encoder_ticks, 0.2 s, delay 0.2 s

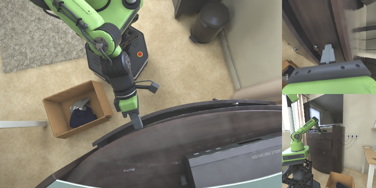R joints -22 48 61 88 37 -5 76, 413 503 1049, 48 63 -61, 50 37 78, 0. Torso joints 193. Camera 400 503 1637, -14 -8 -99, -54 84 1
1795,2590,2745,3044,2469,1996,2917,0,193

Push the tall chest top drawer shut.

1782,2603,2736,3009,2467,2008,2902,0,193
